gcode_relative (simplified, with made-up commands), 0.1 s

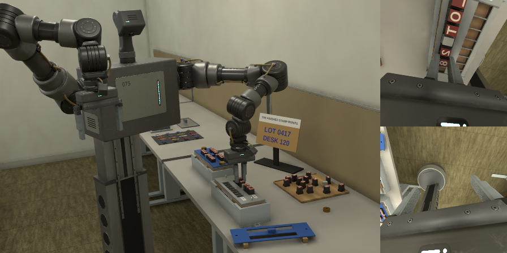R 421 -319 429, 0 0 -100, 0 -100 0, 110. L 401 244 107, 0 0 -100, -34 -94 0, 18. Base. Camera 1559 -852 750, -77 58 -26, 61 79 -6

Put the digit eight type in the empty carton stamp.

T2 G91 G1 X0.4 Y0.3 Z-1.6 A0.0 B0.0 C0.0 S10.4
